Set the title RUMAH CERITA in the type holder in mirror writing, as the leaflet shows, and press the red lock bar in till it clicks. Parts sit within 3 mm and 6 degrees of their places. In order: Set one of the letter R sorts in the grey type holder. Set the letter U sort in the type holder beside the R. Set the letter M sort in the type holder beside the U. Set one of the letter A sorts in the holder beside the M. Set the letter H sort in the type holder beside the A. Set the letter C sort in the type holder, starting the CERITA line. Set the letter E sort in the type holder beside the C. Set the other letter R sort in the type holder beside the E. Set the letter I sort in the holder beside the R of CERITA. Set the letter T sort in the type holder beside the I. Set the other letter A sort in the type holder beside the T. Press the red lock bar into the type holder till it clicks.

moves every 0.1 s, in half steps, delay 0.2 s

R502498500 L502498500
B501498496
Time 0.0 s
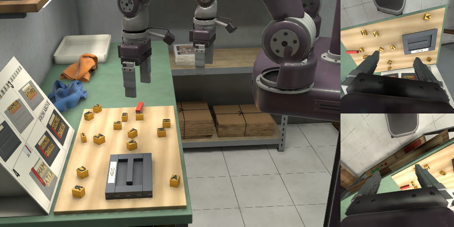C526 R522623578499600500468500405094e555504575 L474615522499600500468500405094e519509502

B505493485
B509485470
B513478455
B516471443
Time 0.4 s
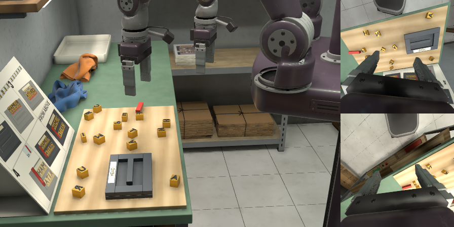C526 R523622581499600501465500406094e556504577 L473615526499600501466501406094e518509505

B519467435
B520464430
B520463427
B519464429
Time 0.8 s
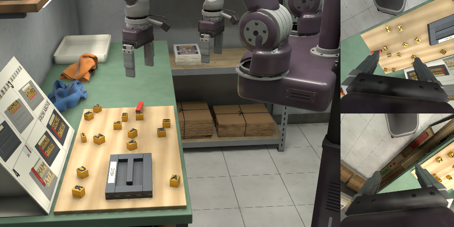C526 R532623608500600500449500414094e563504596 L473615563500600500450500414094e514509530

B518467434
B516472442
B513477454
B509484468
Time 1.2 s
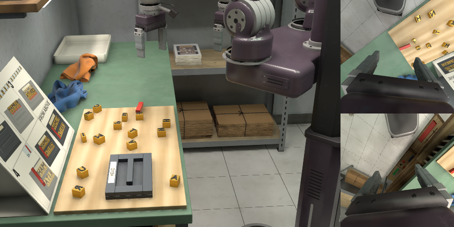C526 R548623635499600500433500426094e576503617 L482615603500600500433500426094e515508563

B505492483
hold
hold
hold
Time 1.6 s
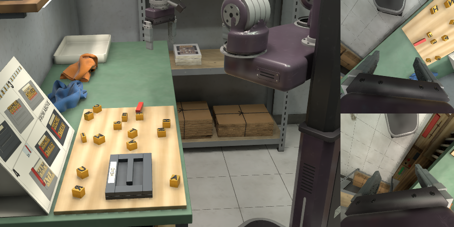C526 R557623645499600500427499432094e585503626 L487615618499600500427500431094e518508579

hold
hold
hold
hold
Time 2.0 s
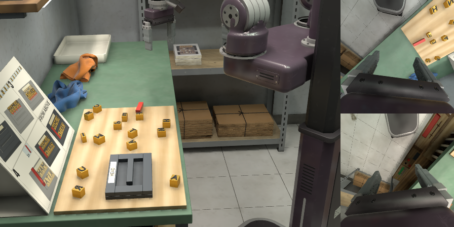C526 R556622644500600500427500432094e584503626 L487615617500600500427500431094e518509579

hold
L489506491500500500460
L474516483500498500460
L448534468500496500460
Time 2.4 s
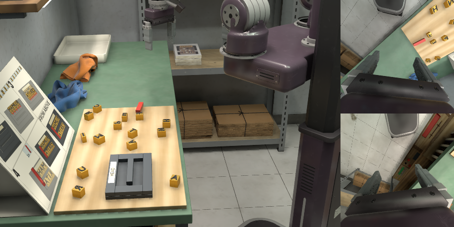C526 R556622644500600500427500432094e584503626 L487615617500600500427500431094e518509579

L427548452500494500487
L413556443500492500500
L409558441501494502500
L409560441500494503500
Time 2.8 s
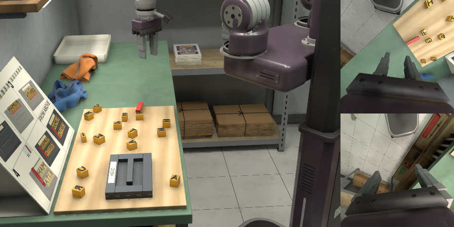C526 R556622644499600500427500432094e584503626 L474624610501600500430501429041e510513578

L409560441500494503500
L409560441500492503500
L409558441500492503500
L409558441500494503500
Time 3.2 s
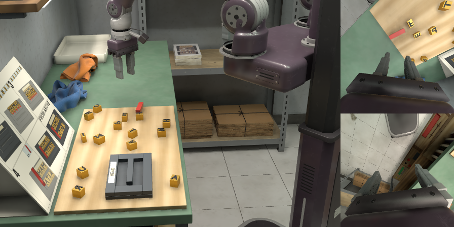C526 R556622644499600500427500432094e584503626 L454637597501600501433501426041e494525575

L409558444500494503500
L419554449500494503500
L429544455498494504500
L451530468
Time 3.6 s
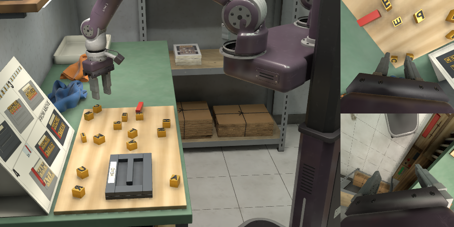C526 R556622644499600500427500432094e584503626 L434650585501600501437501422041e481540569

L470518481500498503500
L488506492500498503500
L497500497
hold
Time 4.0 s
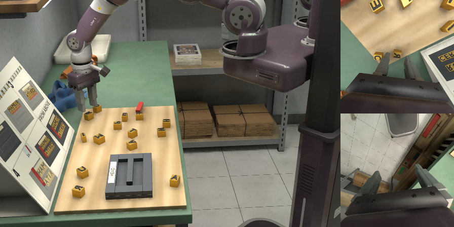C526 R556622644500600500427500432094e584503626 L425656579501600500439501421041e474552564

hold
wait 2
L506496500
hold
hold
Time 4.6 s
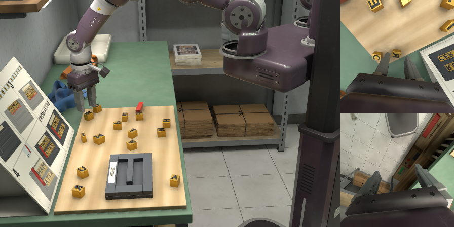C526 R556622644500600500427500432094e584503626 L424656579500600500439500420041e474552564

hold
L501508502
L503520503500498500500
L504526502
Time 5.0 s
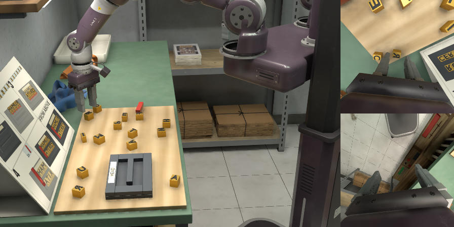C526 R556622644500600500427500432094e584503626 L425656579500600500439500420041e474552564

L504524502500500500490
L503518500
L503508500
L503502500
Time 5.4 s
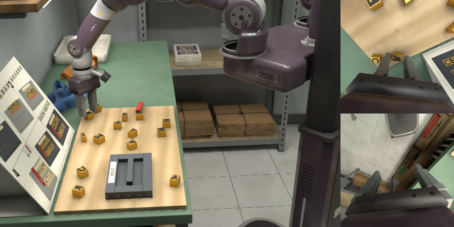C526 R556622644500600500427500432094e584503626 L425661580500600500440500420031e474556565

hold
hold
L502498499500500500480
hold
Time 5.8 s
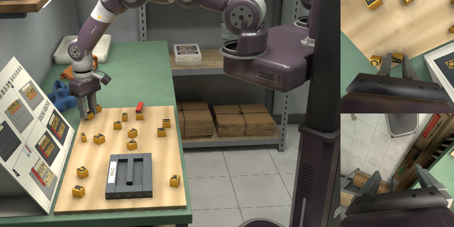C526 R556622644500600500427500432094e584503626 L425663580500600500440500420031e473558565

hold
hold
L503496500
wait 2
L503476500
L503456497
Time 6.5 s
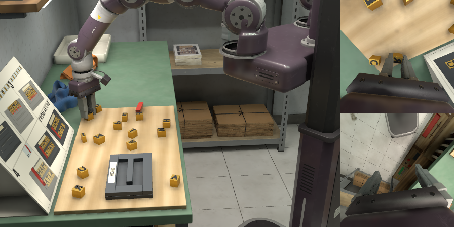C526 R556622644500600500427500432094e584503626 L425663580500600500440500420025e473558565

L509448487500504500500
L519452467500510500500
L534462436500522500500
L548474408500532500500
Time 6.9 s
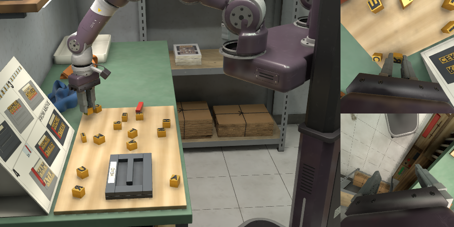C526 R556622644500600500427500432094e584503626 L425656579500600500439500421025e474551564

L555484392500536500500
L558492386499538498500
L558496386499538498500
L558498386499538498500
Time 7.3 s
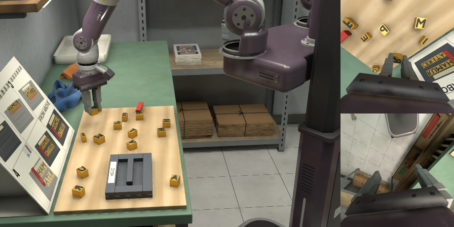C526 R556622644500600500427500432094e584503626 L434651561499600501424500435025e478539553

L558498386499538498500
L558498386499538498500
L558500386497538500500
L558502389498538501500
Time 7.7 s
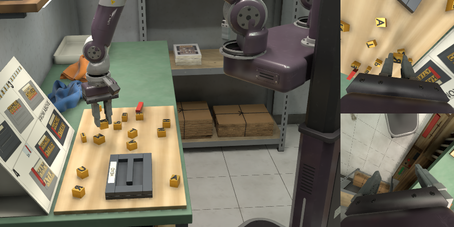C526 R556622644500600500427500432094e584504626 L445650537500600501409500459025e481533538

L553506399500536500500
L546508413499530498500
L534508436497522500500
L521506460497514500500
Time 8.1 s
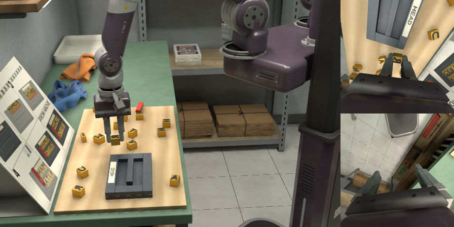C526 R556622644500600500427500432094e584504626 L457651514499600501401499485025e486531522

L511502482
hold
L502498499500500500500
hold
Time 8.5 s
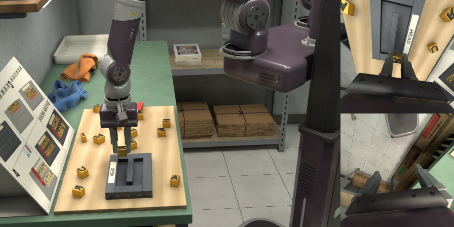C526 R556622644500600500427500432094e584504626 L461653504500600500400500496025e488532516

hold
hold
L502500499500498500500
L500502494
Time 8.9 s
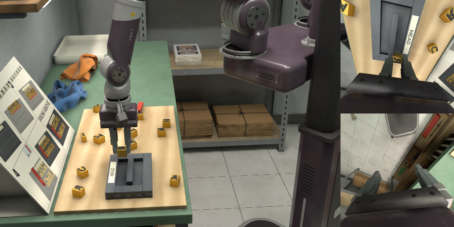C526 R556622644500600500427500432094e584504626 L461653504500600500400500496025e488532515

L500504494500498500500
L503506497
L503508500
L503508500
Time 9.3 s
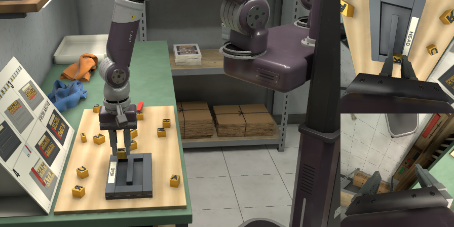C526 R556622644500600500427500432094e584504626 L461654503500600500400500495025e488533515

L503508500
L503508500
L503508500
L501508502
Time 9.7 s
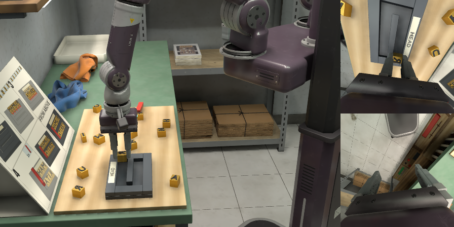C526 R556622644500600500427500432094e584504626 L461657503500600500400500495025e487535514

L501506504
L502506506
L501504504
L503502503
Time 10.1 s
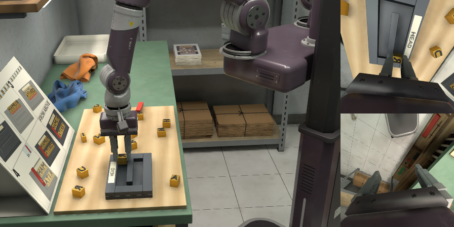C526 R556622644500600500427500432094e584504626 L461659503500600500400500495025e486537514

L501502502
L503502500501500502510
L503500500501500502507
hold
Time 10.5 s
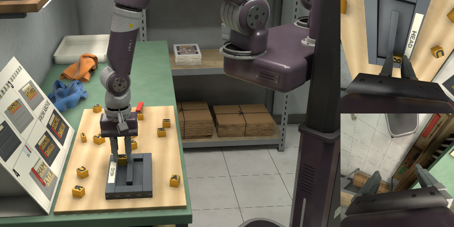C526 R556622644500600500427500432094e584504626 L461660504500600501400500495025e486538514

hold
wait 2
L503482500
L500466500497502500500
L492462497497508500500
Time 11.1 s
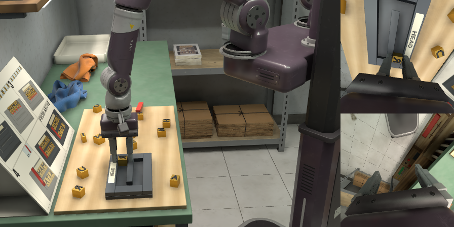C526 R556622644500600500427500432094e584504626 L461660504500600501400500495032e486538514

L479468491500520500509
L457476481500540500500
L437484473500556500500
L427496471500566500500
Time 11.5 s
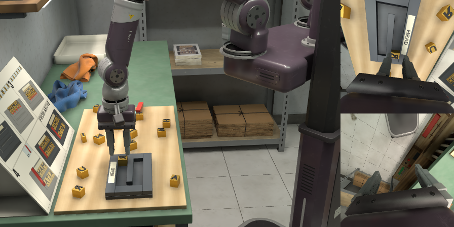C526 R556622644500600500427500432094e584504626 L459653503500600500400500502040e487534515

L426504469500568500500
L433510471501562502500
L442516476500554503500
L462514483500538503500
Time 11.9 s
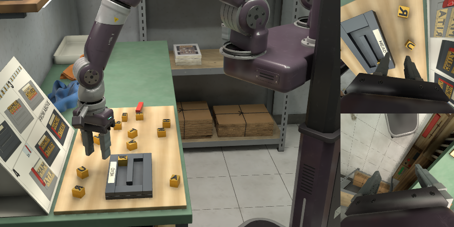C526 R556622644500600500427500432094e584504626 L444652497501600500411501546041e483540514

L477510491498522501500
L490504495498510501500
hold
L502498499500500503500
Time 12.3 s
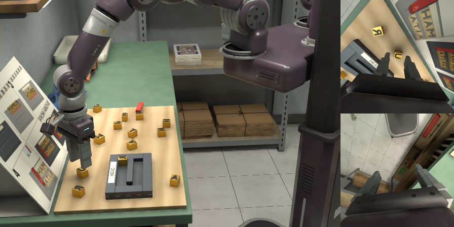C526 R556622644500600500427500432094e584504626 L435655493501600500429500570041e479548512

hold
hold
L503510503
L503522503
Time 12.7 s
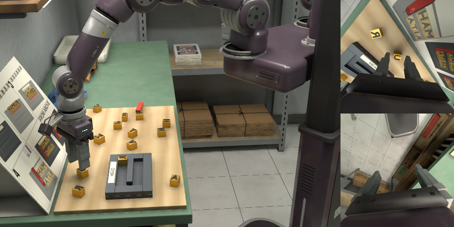C526 R556622644500600500427500432094e584504626 L434656492500600500430500571041e479549512

L503526503
L501524502500502500491
L503516500
L503508500
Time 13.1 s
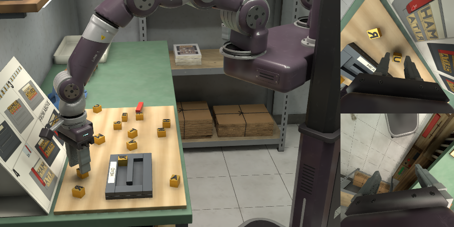C526 R556622644500600500427500432094e584504626 L434660493500600500430500571041e478552512

hold
hold
L503498500500500500479
hold
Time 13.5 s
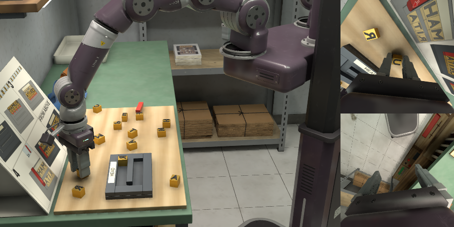C526 R556622644500600500427500432094e584504626 L434663493500600500431500572032e478554512

hold
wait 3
L503478500
L503458500500498500500
L511448501500490500500
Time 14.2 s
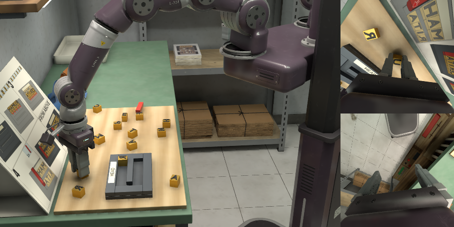C526 R556622644500600500427500432094e584504626 L434663493500600500431500572025e478554512

L527450503500480500500
L548460506500460500500
L568474508500442500500
L579488509500434500500
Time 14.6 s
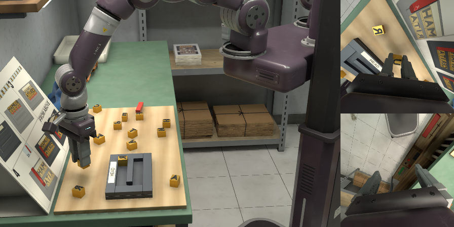C526 R556622644500600500427500432094e584504626 L436654493500600500425500567025e480545513

L579498509502432499500
L573504508500436497500
L565508508500446497500
L546508508500462500500
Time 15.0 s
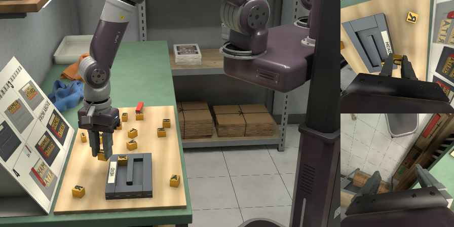C526 R556622644500600500427500432094e584504626 L451651495499600500404499526025e487535512

L528506505500476500500
L514502501
hold
hold
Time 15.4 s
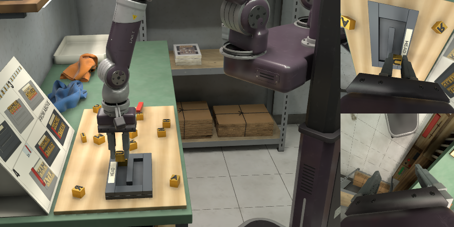C526 R556622644500600500427500432094e584504626 L461653496499600500400499496025e490533511

L501496502500500500500
hold
L503498500
L503504500
L501508502
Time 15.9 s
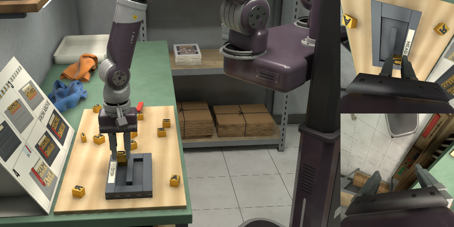C526 R556622644500600500427500432094e584504626 L462653496500600500400500495025e490533511

L501508502
L501508502
L503508500
L503508500
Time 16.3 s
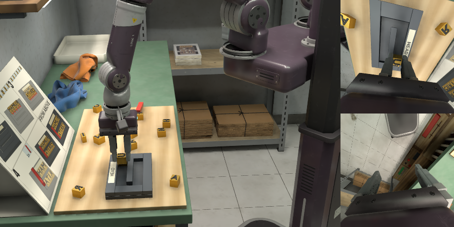C526 R556622644500600500427500432094e584504626 L462655496500600500400500495025e489535511

L503508500
L501510502
L501508502
L501506504
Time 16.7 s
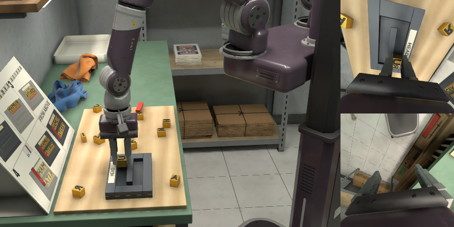C526 R556622644500600500427500432094e584504626 L462657496500600500400500495025e488537511

L502504506
L503504503
L503502503
L501502502500500500510
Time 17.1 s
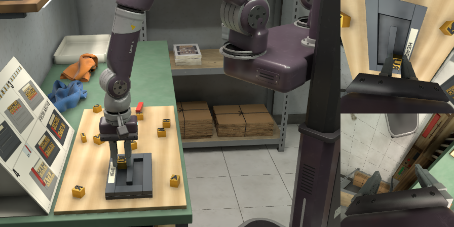C526 R556622644500600500427500432094e584504626 L462659497500600500400500495025e487538511

L501500502500500500506
hold
hold
hold
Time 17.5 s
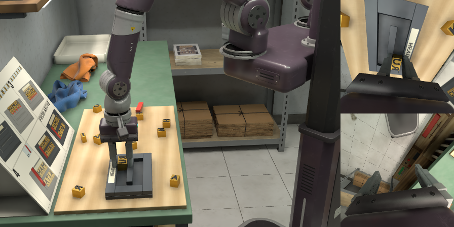C526 R556622644500600500427500432094e584504626 L462660497500600500400500495031e487539511

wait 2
L503482500
L501466502500498500500
L499462508500488500500
L494468518500474500510
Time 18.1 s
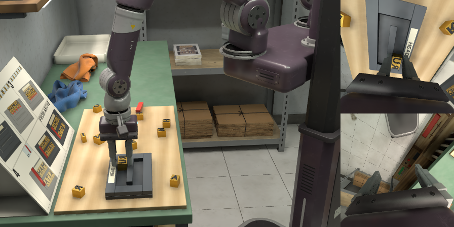C526 R556622644500600500427500432094e584504626 L461658497500600499400500495031e488538511

L486478533500452500500
L480484544500430500500
L476490552500420500500
L475496556500416500500
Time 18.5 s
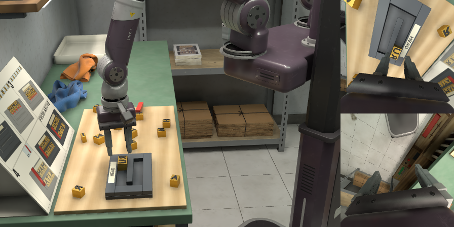C526 R556622644500600500427500432094e584504626 L459652502500600499405500468041e488533515

L475498556500414500500
L475498556500412500500
L475498556501412502500
L475498556501414502500
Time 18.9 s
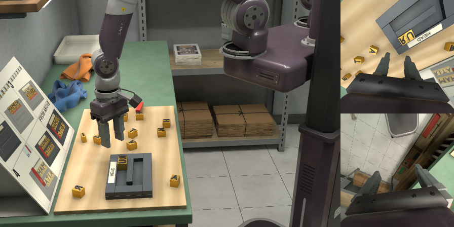C526 R556622644500600500427500432094e584504626 L453651514500600499442499419041e485532523

L475498556500414500500
L476498555500414500500
L475502553501414502500
L475506553501416502500
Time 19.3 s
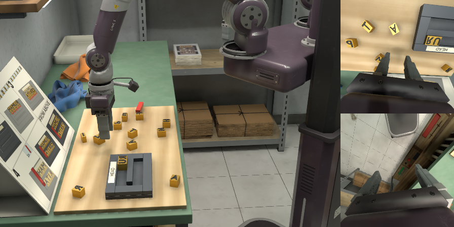C526 R556622644500600500427500432094e584504626 L447651526501600499503499400041e482534531

L477512549500424500500
L481516543500434500500
L489514530500452503500
L494508518500470503500
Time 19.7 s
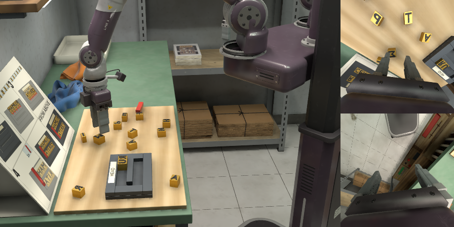C526 R556622644500600500427500432094e584503626 L442654538501600499558499419041e479537539

L499502508
hold
hold
L502498499
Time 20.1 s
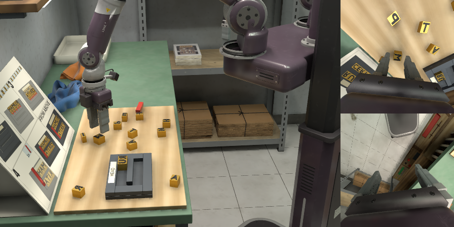C526 R556622644500600500427500432094e584503626 L440656541500600499573499431041e478540542

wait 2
L500510494500496500500
L499522490500494500500
L499526493
L502524499500498500490
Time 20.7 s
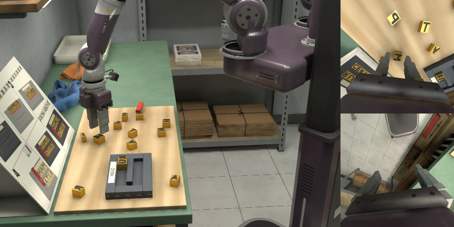C526 R556622644500600500427500432094e584503626 L440657541500600500573499432041e478541541

L503516500
L504508499
L503502500
hold
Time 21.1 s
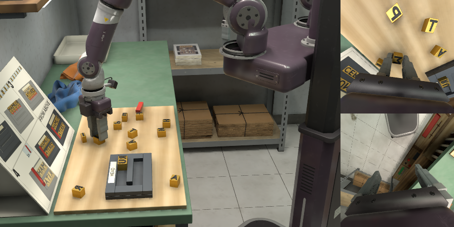C526 R556622644500600500427500432094e584503626 L440662540501600500574499433031e476545541

hold
L502498499501500502480
hold
hold
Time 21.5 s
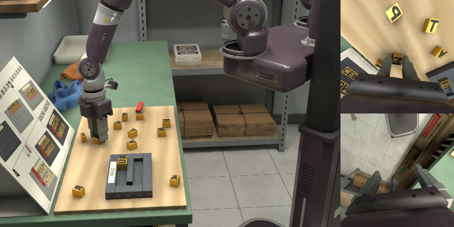C526 R556622644500600500427500432094e584503626 L440663540501600500574499433031e476546541

hold
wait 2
L503476500
L504456499500502500500
L506448492500512500500
